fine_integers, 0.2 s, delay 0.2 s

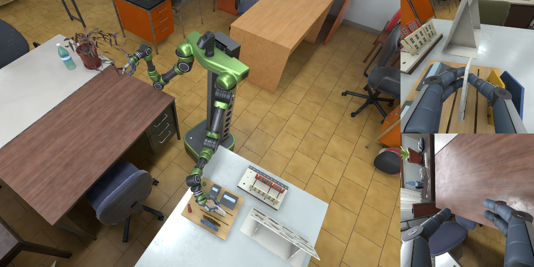R 483 -469 1157, 70 -9 -71, -69 -32 -65, 59, tips 0 -39 145, 12 38 146, -12 38 146. L 590 713 890, -40 75 -53, 90 44 -6, 0, tips 0 7 144, 12 -8 147, -12 -8 146. Base. Camera 926 969 2386, -35 -42 -84, -76 65 -1
48335,-46932,115741,-20843,15476,-9379,5949,0,-3893,14500,1152,3766,14639,-1152,3766,14639,59009,71297,88983,-11870,-18357,-5902,0,0,715,14446,1151,-818,14665,-1151,-839,14609,0,0,0

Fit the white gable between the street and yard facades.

48340,-46937,115735,-20840,15476,-9374,5999,0,-3920,14503,1151,3763,14646,-1152,3763,14646,59047,71304,98037,-11866,-18359,-5898,24,0,-2086,12735,1151,1617,13308,-1151,1345,13403,-7,17,0
